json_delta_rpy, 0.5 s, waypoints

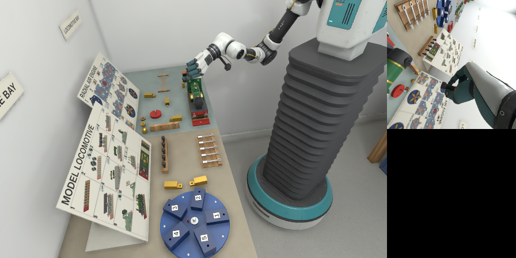R 530 -357 1082, 70 -57 -42, 65 76 4, 5, tips 16 32 124, 16 58 125, 7 45 65, -10 42 58, -22 41 53. Base. Camera 987 372 1553, -40 -62 -67, -80 60 -8

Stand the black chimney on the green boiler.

{"arm": {"position": {"x": -0.3, "y": -0.3, "z": -0.1}, "rotation": {"roll": 0.0, "pitch": 0.1, "yaw": 0.0}, "grip": 0.00, "thumb": {"thumb_x": 0.8, "thumb_y": 6.9, "thumb_z": -2.3}, "index": {"index_x": 0.9, "index_y": -6.2, "index_z": -2.0}, "middle": {"middle_x": 0.0, "middle_y": 0.0, "middle_z": 0.1}, "ring": {"ring_x": -0.1, "ring_y": 0.5, "ring_z": -0.6}, "little": {"little_x": 0.3, "little_y": 0.0, "little_z": 0.1}}, "base": {"forward": -35.3, "left": 39.1, "turn_left": 0.0}}
